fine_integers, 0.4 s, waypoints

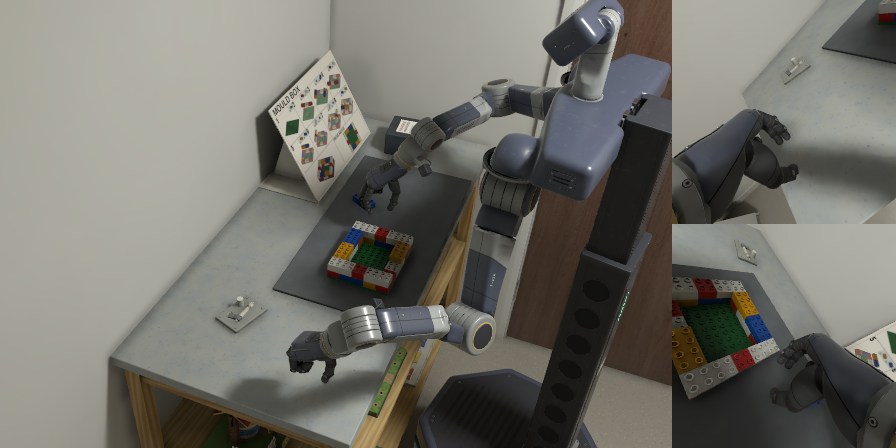R 468 48 87, 0 -1 -100, 73 68 -1, 39, tips 15 20 124, 24 73 126, 6 74 126, -10 40 65, -21 39 60. L 287 601 80, 0 1 -100, -100 0 0, 39, tips 15 -19 124, 24 -73 125, 7 -73 125, -10 -40 66, -21 -39 59. Base. Camera -300 1441 1269, 43 -66 -62, -83 -56 3
46783,4770,8705,-12596,-28762,107,3869,1483,1989,12409,2407,7341,12590,620,7376,12553,-982,4003,6529,-2146,3892,5965,28664,60086,7951,-22217,22190,113,3885,1506,-1944,12419,2370,-7323,12503,685,-7335,12473,-990,-3982,6634,-2116,-3932,5927,0,0,0

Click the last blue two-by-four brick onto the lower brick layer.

56260,-2614,7135,-5620,-30926,10,3796,1480,1998,12410,2404,7347,12588,607,7374,12559,-985,4010,6577,-2100,3908,5887,28663,60063,7891,-22225,22193,116,3971,1498,-1954,12419,2369,-7339,12506,683,-7351,12478,-995,-3976,6637,-2096,-3962,5879,1,1,-1
